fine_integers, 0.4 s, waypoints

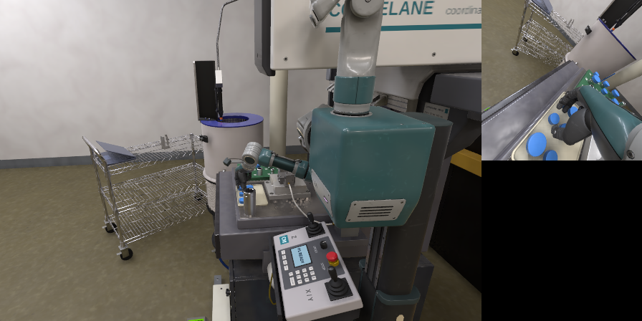R 265 -568 46, 0 0 -100, 29 -96 0, 34, tips 15 22 125, 24 71 126, 6 72 125, -10 40 66, -21 39 59. Base. Camera 293 559 610, -2 -93 -36, -100 3 -3
26549,-56837,4617,-31061,-4651,70,3428,1510,2215,12458,2388,7116,12574,625,7171,12537,-956,4006,6592,-2112,3923,5915,0,0,0

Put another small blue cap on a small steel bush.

26611,-57024,4670,-31065,-4649,70,3463,1517,2221,12459,2381,7188,12573,623,7164,12539,-961,4008,6541,-2089,3918,5919,-1,1,-2
